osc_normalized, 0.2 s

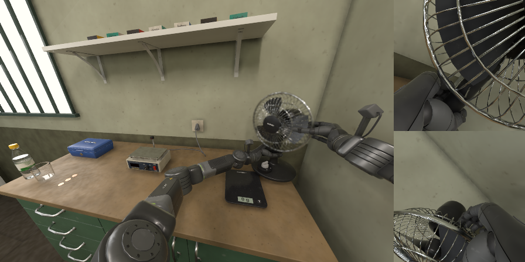R 662 274 314, 9 99 -12, 100 -9 1, 73, tips 14 3 125, 19 92 125, 3 92 125, -13 92 121, -28 89 109. L 715 352 132, 61 -78 -16, -79 -59 -16, 0, tips 15 -43 122, 20 -61 123, 4 -54 123, -12 -60 121, -28 -69 109. Camera 75 84 506, 48 80 -37, 85 -53 -5

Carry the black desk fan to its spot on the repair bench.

[-0.178, 0.061, 0.025, 0.000, 0.002, 0.076, -0.23, 0.000, 0.000, 0.000, 0.000, 0.000, 0.000, 0.000, 0.000, 0.000, 0.000, 0.000, 0.000, 0.000, 0.000, 0.000, -0.198, 0.076, 0.028, 0.006, 0.009, 0.102, 0.99, -0.002, 0.007, 0.009, 0.001, -0.011, 0.008, 0.000, 0.000, 0.000, 0.003, 0.008, -0.003, 0.000, 0.000, 0.000]
